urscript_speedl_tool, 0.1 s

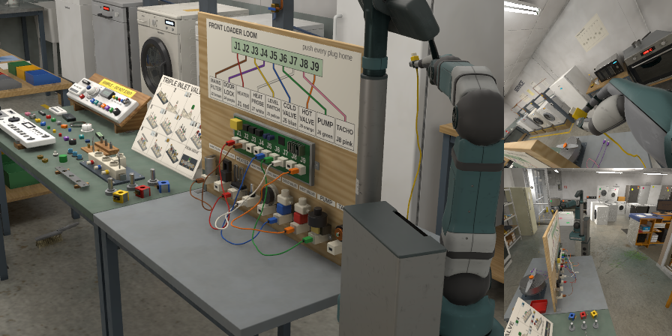R 411 384 1872, -54 18 83, 84 5 54, 5, tips 16 32 124, 16 60 125, 7 45 63. Base. Camera 995, 0 33 94, 100 1 0

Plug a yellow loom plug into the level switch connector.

speedl(in_tool([0.000, 0.000, 0.000, 0.00, 0.00, 0.00]), a=5)
rq_move(255)
set_thumb([0.000, 0.000, 0.000])
set_index([0.000, 0.000, 0.000])
set_middle([0.000, 0.000, 0.000])
set_base([-0.313, 0.005, -0.41])
